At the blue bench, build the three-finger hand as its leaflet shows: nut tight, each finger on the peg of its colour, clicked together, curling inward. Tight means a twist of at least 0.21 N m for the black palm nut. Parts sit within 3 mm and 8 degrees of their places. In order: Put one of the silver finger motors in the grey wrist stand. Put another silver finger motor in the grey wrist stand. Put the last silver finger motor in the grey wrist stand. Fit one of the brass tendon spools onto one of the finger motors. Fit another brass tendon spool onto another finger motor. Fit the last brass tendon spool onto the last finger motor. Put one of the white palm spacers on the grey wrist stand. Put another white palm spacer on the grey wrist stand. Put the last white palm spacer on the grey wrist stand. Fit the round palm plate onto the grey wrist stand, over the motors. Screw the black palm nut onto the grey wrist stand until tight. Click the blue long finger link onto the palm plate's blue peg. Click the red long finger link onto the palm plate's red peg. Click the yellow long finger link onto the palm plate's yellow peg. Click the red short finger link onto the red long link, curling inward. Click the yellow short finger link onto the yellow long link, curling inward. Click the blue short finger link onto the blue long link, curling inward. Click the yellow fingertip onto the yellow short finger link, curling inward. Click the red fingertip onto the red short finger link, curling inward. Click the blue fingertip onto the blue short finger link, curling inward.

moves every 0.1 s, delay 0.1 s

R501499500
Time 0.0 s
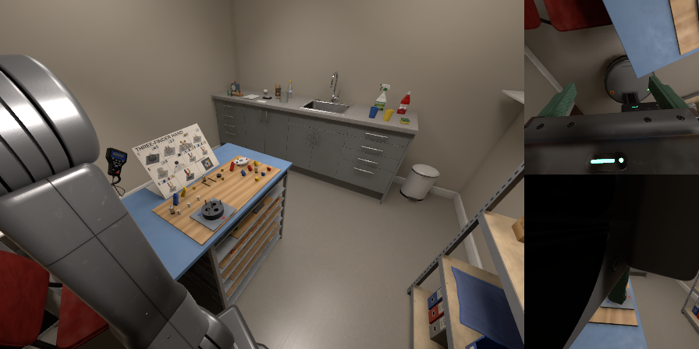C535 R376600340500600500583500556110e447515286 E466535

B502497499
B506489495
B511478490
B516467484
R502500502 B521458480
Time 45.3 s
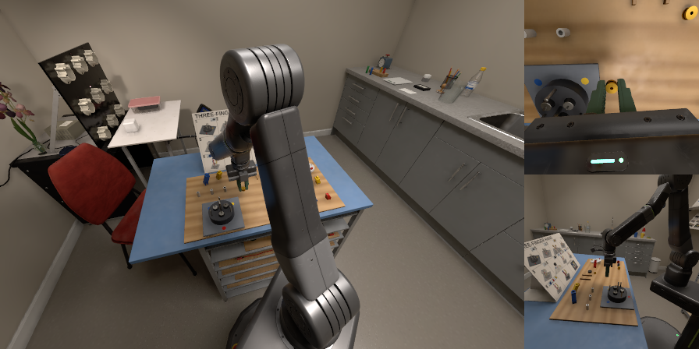C543 R478650385500600501595499531017e500525323 E531543

R470478457
R470482458
R476498465
R483514475
R491523487
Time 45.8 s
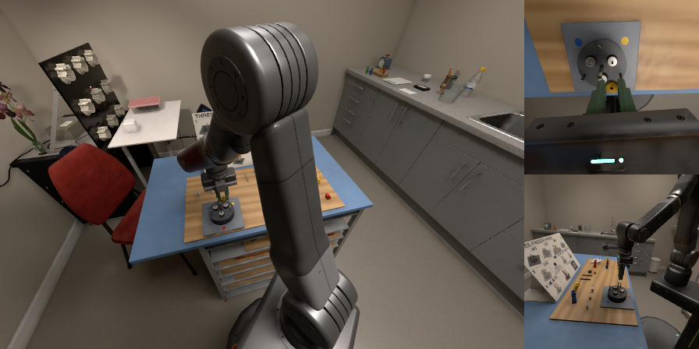C543 R463641363500600501595499531017e499518307 E531543

R498521496
R501512499
hold
hold
hold
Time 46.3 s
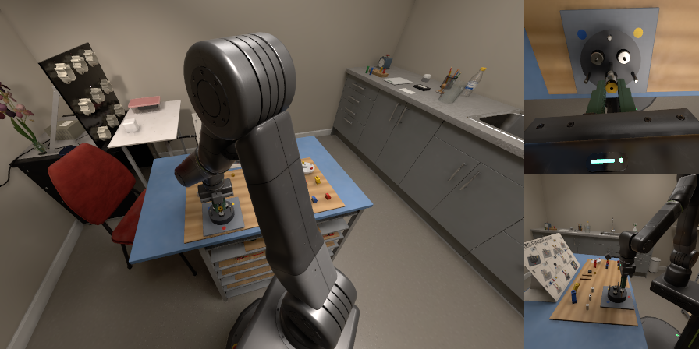C543 R461649360500600501595500531017e494521309 E531543

R501500500
R500502500
R500504500
R500505500499500499500
R501505499
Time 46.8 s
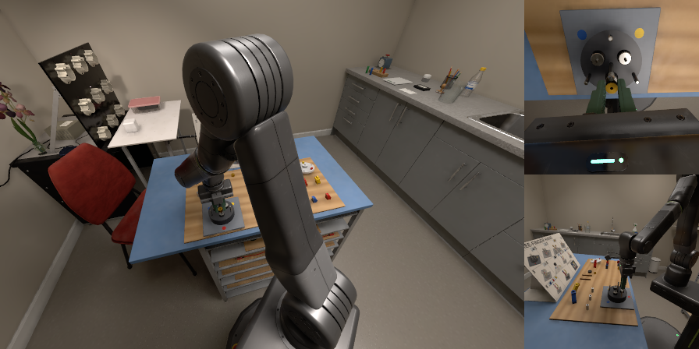C543 R460650360500600500595500531017e494521310 E531543

R501504500500500500500
R501504500
R501505500
R501505499
R501505499
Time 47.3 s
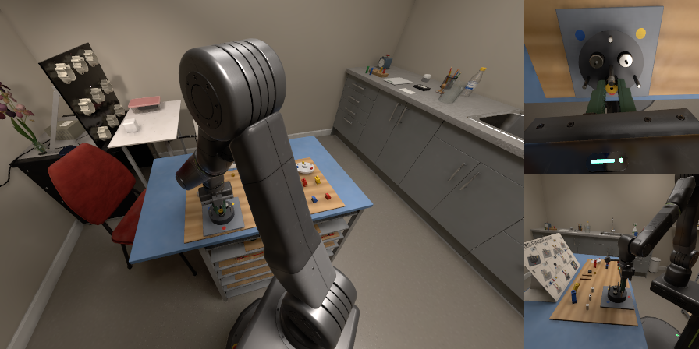C543 R460653360501600500595499531017e492522311 E531543

R501504500
R501502500
R501500500
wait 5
R501500500500500500510
R501500500500500500508
hold
hold
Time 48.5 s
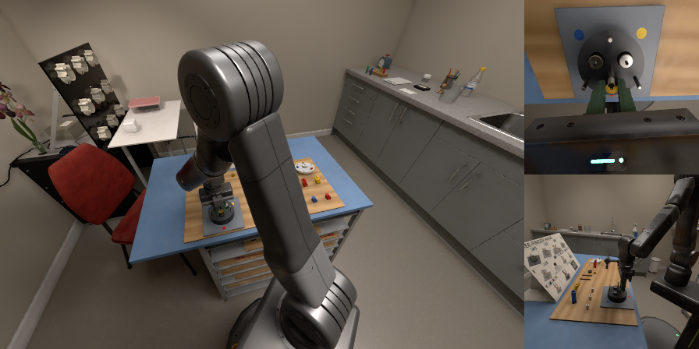C543 R460654360501600500595499531017e491523312 E531543

hold
hold
R501493499
R501479499
R503467503500500500515
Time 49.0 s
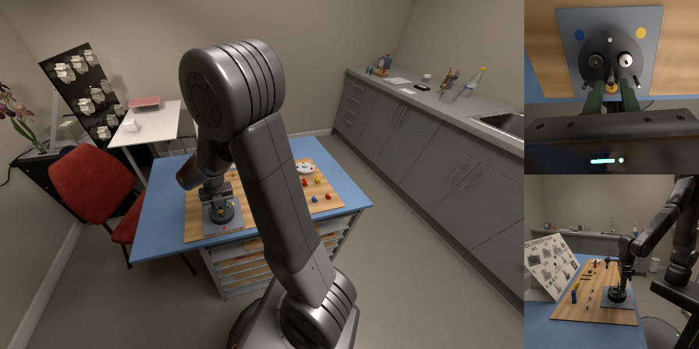C543 R460652360501600500595499531025e492523311 E531543

R508462509
R515470520
R524489531500500500500
R530505539
R533513541
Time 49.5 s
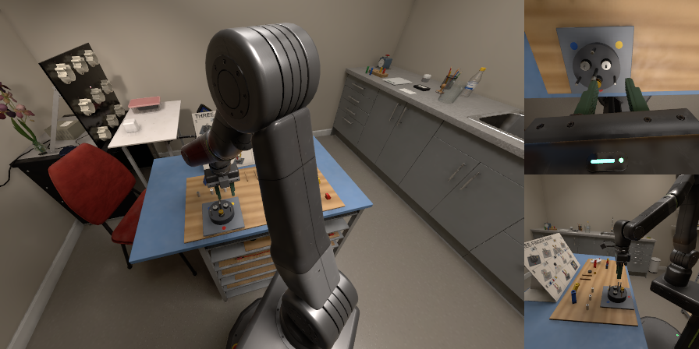C543 R468640370501600500595500531040e501519309 E531543

R533514541
R532514541
R531514541
R532515540501500500500
R532515540
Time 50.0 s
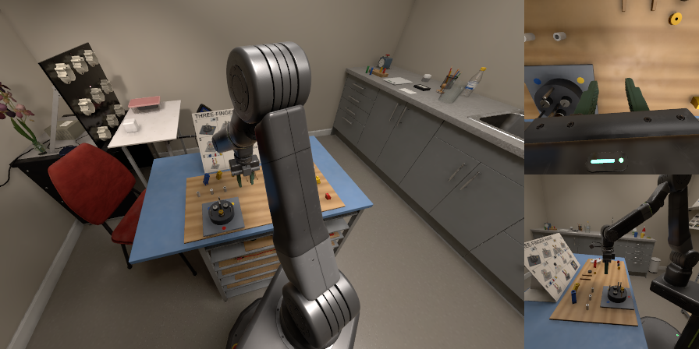C543 R485647393500600499595500531040e502525326 E531543

R532514540
R530514539
R529513537
R525511531
R519508523
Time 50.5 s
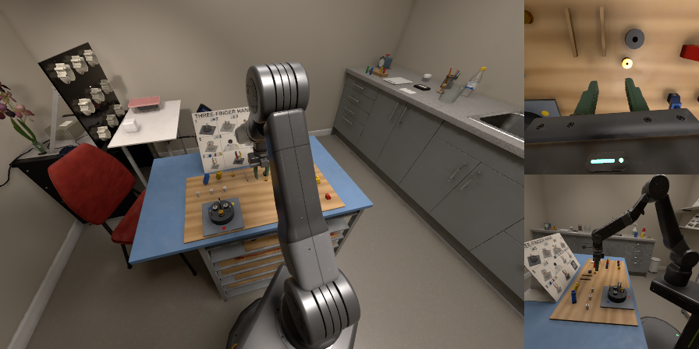C543 R501655413500600500595500531040e507535343 E531543

R512504514
R505501506
hold
hold
hold
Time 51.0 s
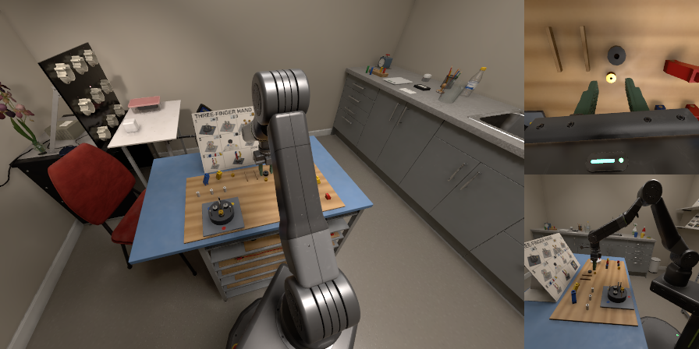C543 R505657419500600500595500531040e509539348 E531543

R500511498
R500522497
R500524498
R500518498
R501509498
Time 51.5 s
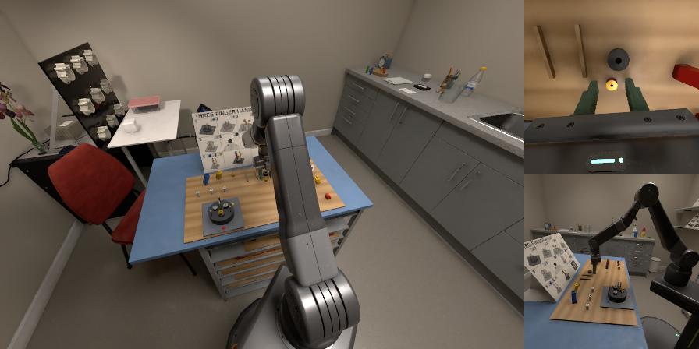C543 R505666419501600500595499531040e508542351 E531543

R500502499
hold
R500499499500500501460
hold
hold
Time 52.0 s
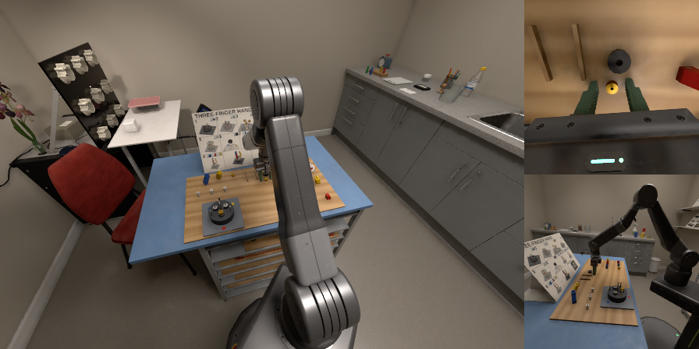C543 R505667419500600500595500531040e508543353 E531543

hold
hold
hold
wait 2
R498486496500499500500
R493474491500498500500
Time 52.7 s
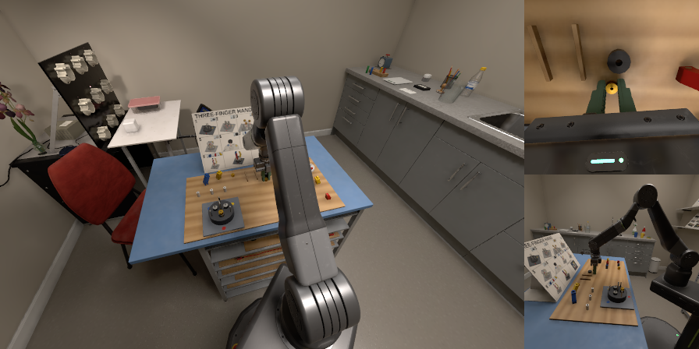C543 R505667419500600500595500531017e508543353 E531543

R482469481501497500500
R472474471500496500500
R466478465500494500500
R464482463500493500500
R464484463499493500500
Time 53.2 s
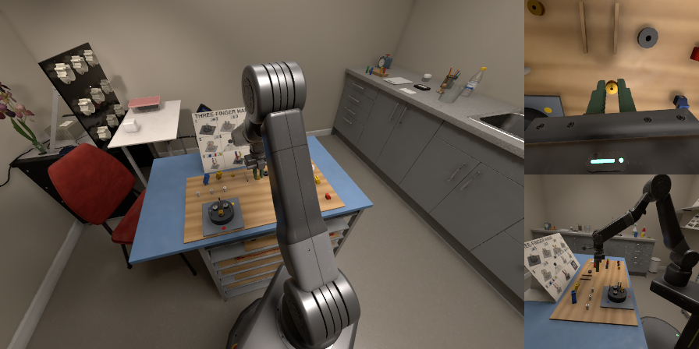C543 R494654408500600501593500538017e505533340 E531543

R464485463499493500500
R464485463500493500500
R464484463500492501500
R464484463499492501500
R464485463499493500500
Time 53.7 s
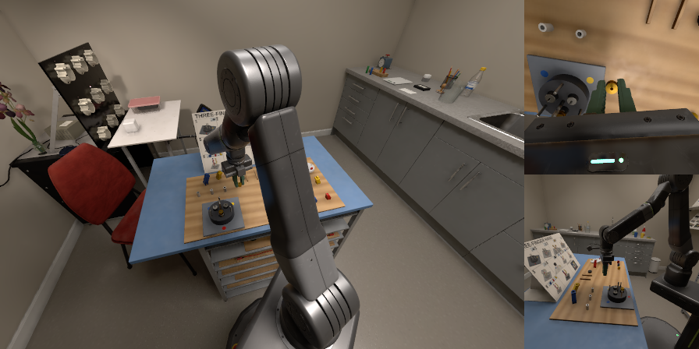C543 R474646388500600501587500550017e499525324 E531543

R464486463500494500500
R465489464500494501500
R472502471499494501500
R481516480499495500500
R490523490
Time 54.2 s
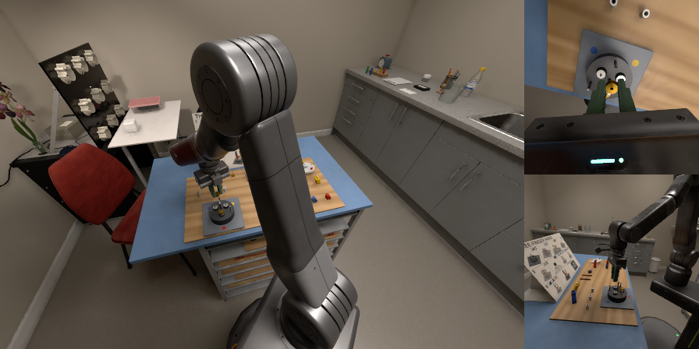C543 R455641370500600500580500560017e494522312 E531543

R497519497
R501511500500500501500
hold
hold
hold
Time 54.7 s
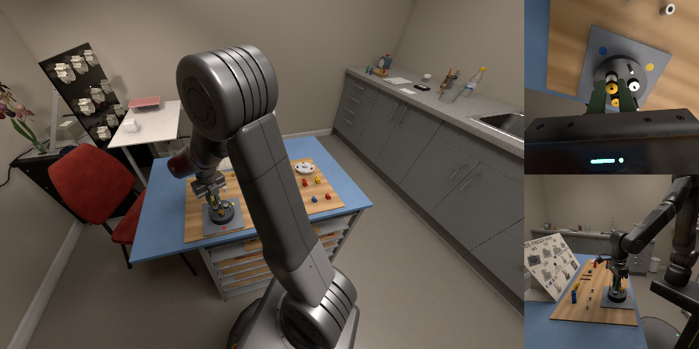C543 R453649367500600500578500562017e490524314 E531543

R501500500
R501503499
R501504499
R500505499
R500505499
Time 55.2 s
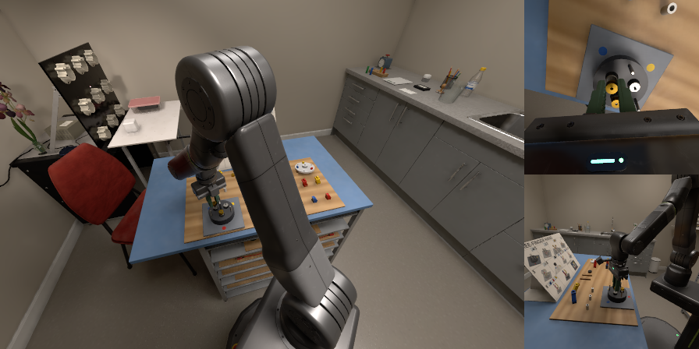C543 R453650367500600500578500562017e489525314 E531543

R501505499
R501504500
R501504500
R501504500
R501505499
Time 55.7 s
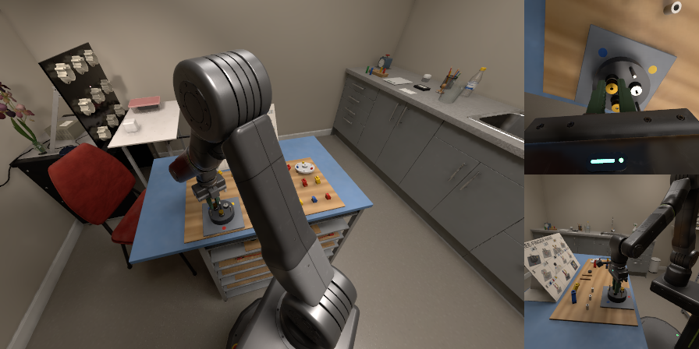C543 R453653367500600500578500562017e488526315 E531543

R501504500
hold
R501499500
hold
hold
R501500499
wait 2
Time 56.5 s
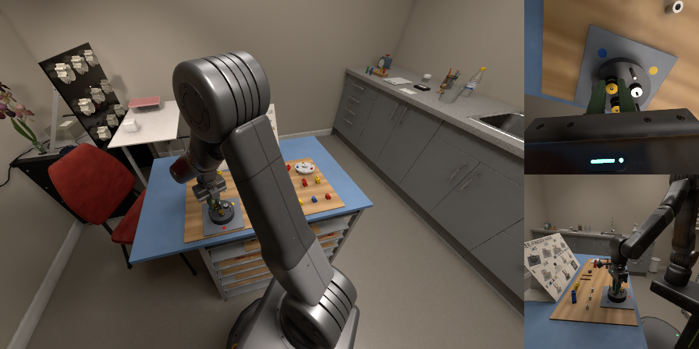C543 R453654367500600500578500562017e487526316 E531543

R501500500500500500510
R501500500500500499508
hold
hold
hold
R501499499
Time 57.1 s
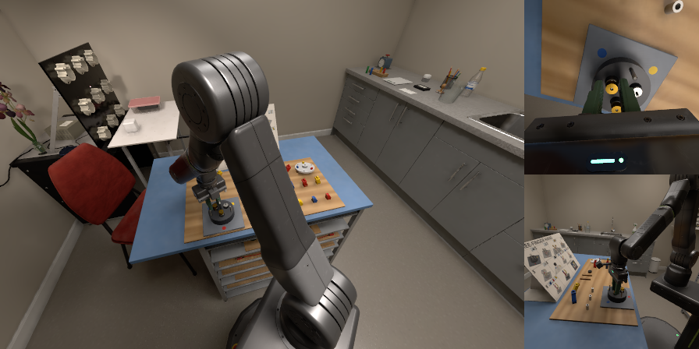C543 R453654367501600500579500562025e487527316 E531543

R501492499
R500479499
R501468504500500501515
R503462512
R505470525500502500500
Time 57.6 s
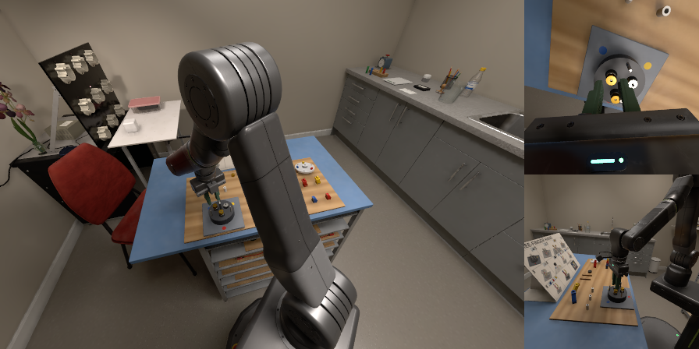C543 R453645368500600500578500562025e491524313 E531543

R508489539
R509505549500503500500
R510512552500504500500
R510513551500504500500
R510514550500504500500
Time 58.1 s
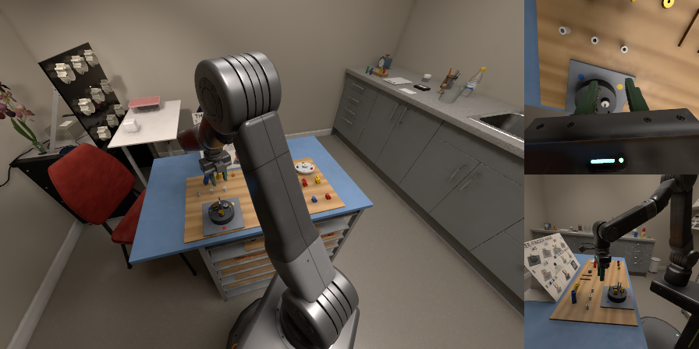C543 R457642391500600500582500558040e492528323 E531543

R510514550501505500500
R510514550501505500500
R509514549501504500500
R508515545501504500500
R507517536501503500500
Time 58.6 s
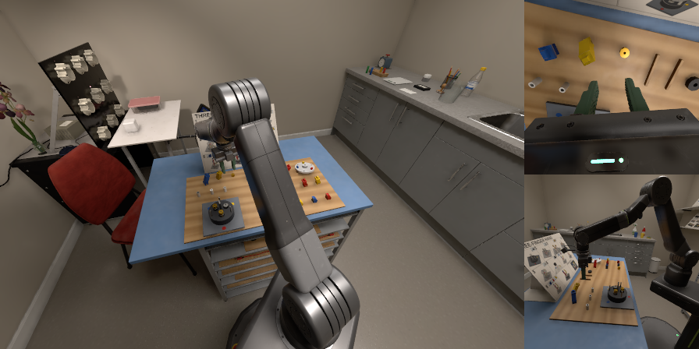C543 R461650418500600500586500551040e489542342 E531543

R505518523501503500500
R502514511
R501506503
hold
hold
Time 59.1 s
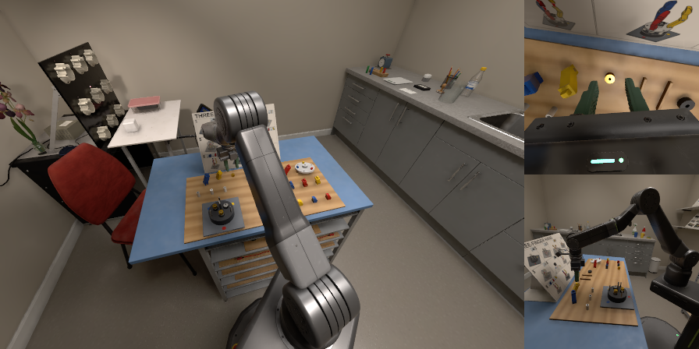C543 R463657427500600500588500548040e488551351 E531543

R500499499
R500504498
R500515496
R500523496
R500522497
R500515498
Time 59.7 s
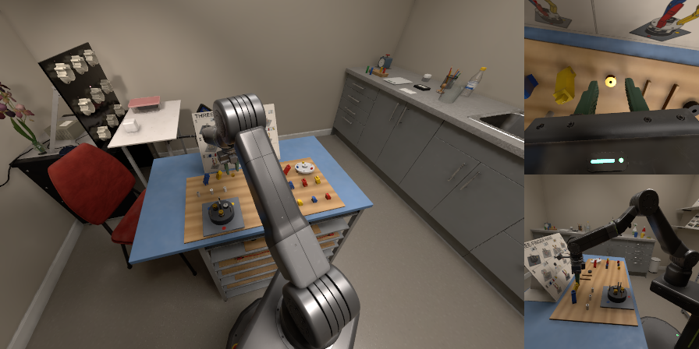C543 R463663427500600500588500548040e487553353 E531543

hold
R500500499
R500499499500501500460
hold
hold
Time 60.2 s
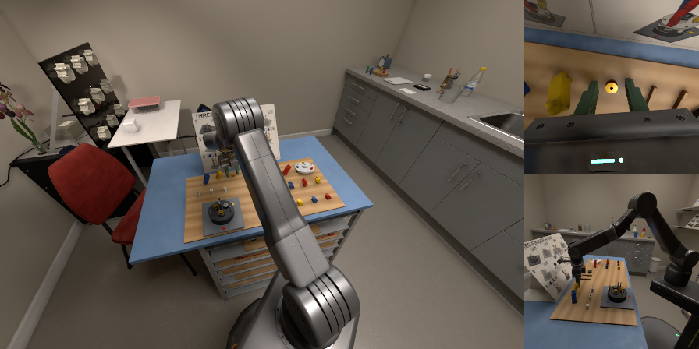C543 R463667426500600500588500547040e486555354 E531543

hold
hold
R501499499
hold
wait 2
R500486496500501501500
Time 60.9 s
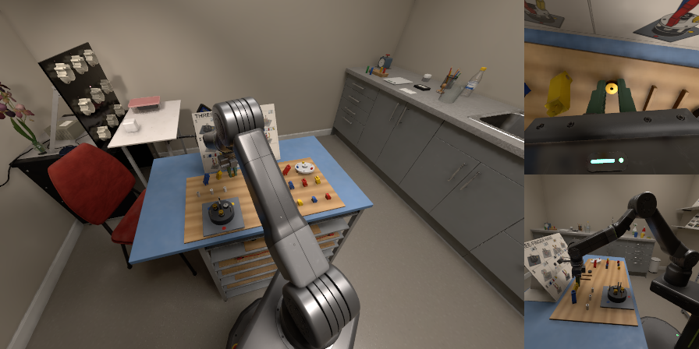C543 R463667426500600500588500547017e486555354 E531543

R500474490500503501500
R501468477500507500500
R501471463500511499500
R500475455500514500500
R500479451500516500500
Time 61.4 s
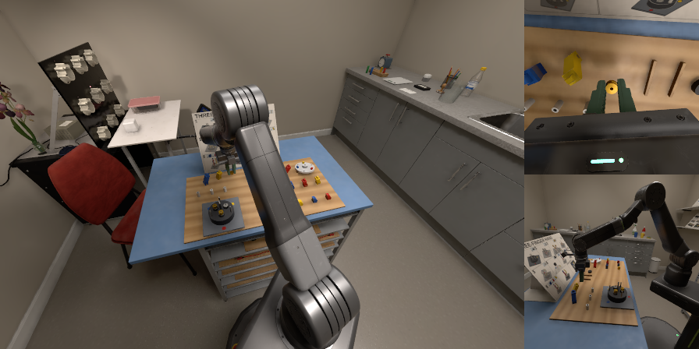C543 R463656417500600500592500538017e489544345 E531543

R501481451500517500500
R500481451499517500500
R500482451499517500500
R501482451499517500500
R501483451500517500500
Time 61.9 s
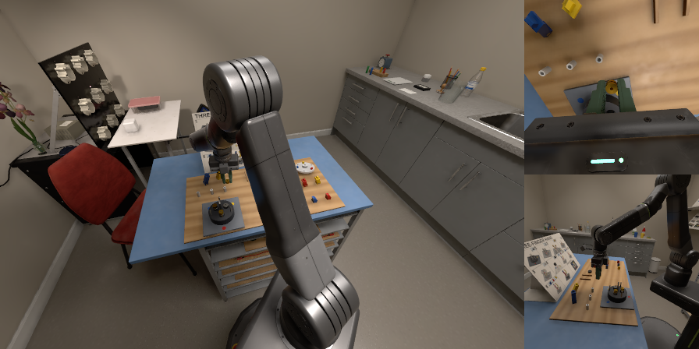C543 R463646392500600501600500508017e493529326 E531543

R501487453500515500500
R500502463499513500500
R501516475499510500500
R501522488499506500500
R501518496500502500500
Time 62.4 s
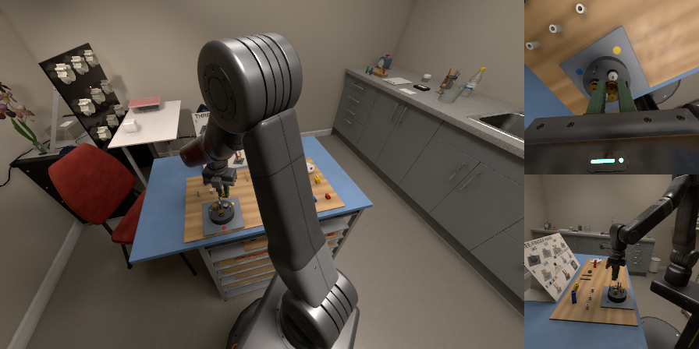C543 R463644371500600500598500482017e496521313 E531543

R501510500
hold
hold
hold
R501501500
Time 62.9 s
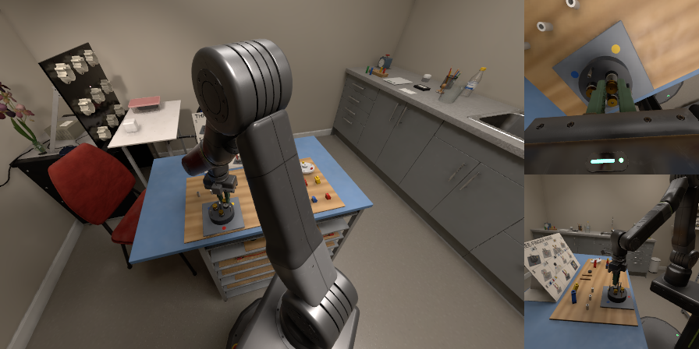C543 R463649370500600500598500480017e494523315 E531543

R501503500499500500500
R502504500498500501500
R501504500
R501504500500500500500
R501505500
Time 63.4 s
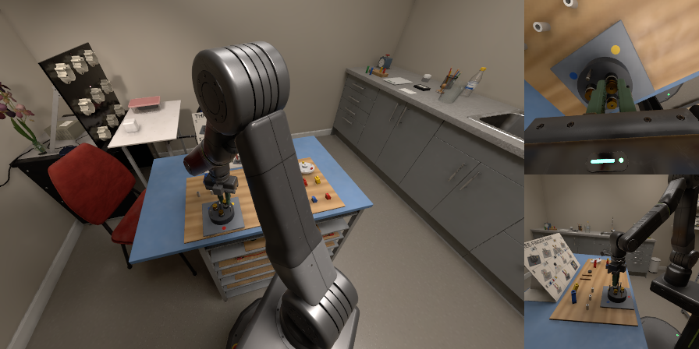C543 R463651370499600498598500480017e494524316 E531543

R501505499
R501505499
R500505500
R500505500
R501503500
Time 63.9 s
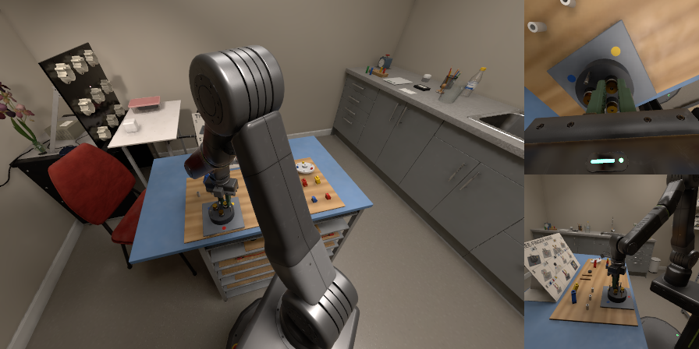C543 R463654370500600499598500480017e492525318 E531543

R501499500
hold
hold
R501500499
hold
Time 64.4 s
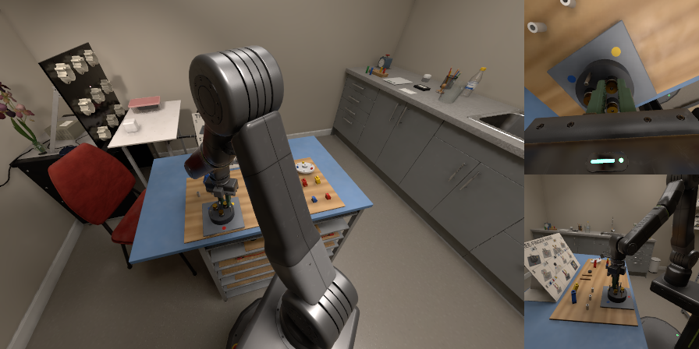C543 R463654370500600498598500480017e492525318 E531543

hold
R501500499500500500510
R501500499500500500508
hold
hold
R501497500
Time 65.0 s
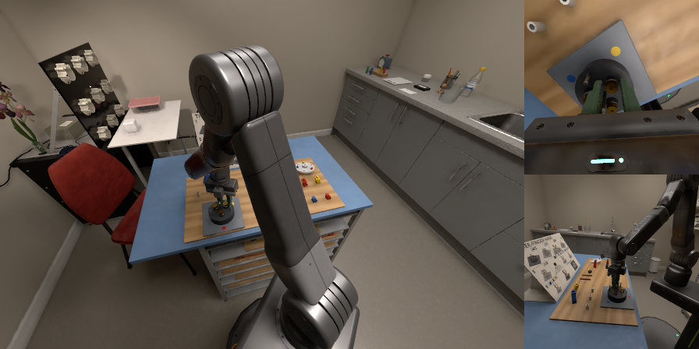C543 R463655370500600499598500480027e492525318 E531543

R501487500
R500475501500500500510
R500465504500501500500
R499464510
R496484523500503500500
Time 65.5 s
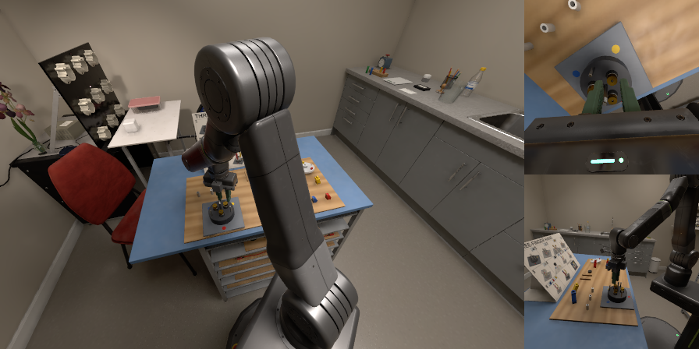C543 R463645371500600499598500480031e496522314 E531543

R493508536500505500500
R492523542500506500500
R492526541501506500500
R493525536501506500500
R494522532501506500500
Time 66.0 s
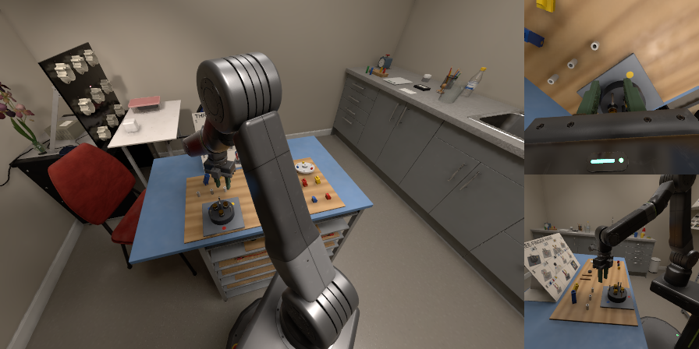C543 R459648389500600499596500471035e491529326 E531543

R496517525501506500500
R497512517501505500500
R499505508
R500501502
hold
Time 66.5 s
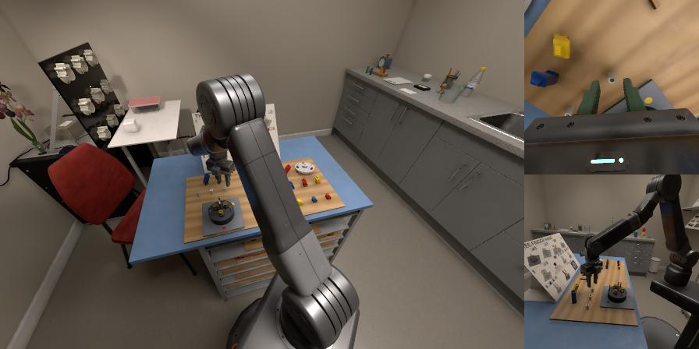C543 R457656400500600499593499463035e486538336 E531543

hold
R501509498501509500500
R501519498501518500500
R501521498500514500500
R501516499500505501465
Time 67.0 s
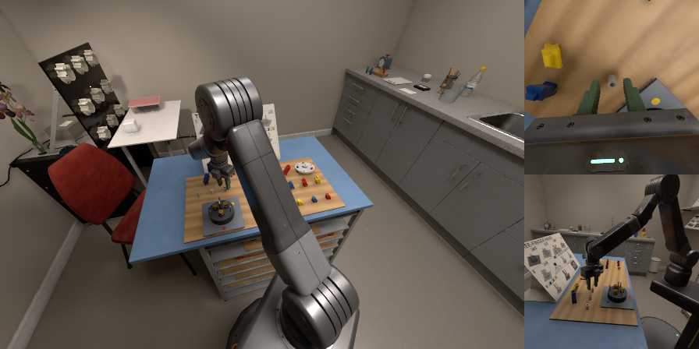C543 R457662400501600500586500449035e485540337 E531543

R501509499
hold
hold
hold
hold
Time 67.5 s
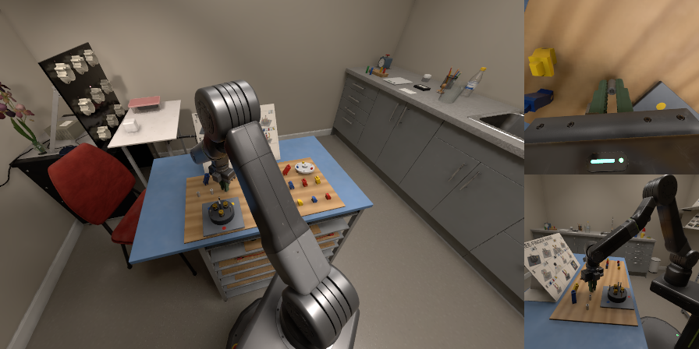C543 R457665400500600500585500447012e484542339 E531543

hold
hold
R500487499500499500500
R502474496500497500500
R506467483500492500500
R510468470500486500500
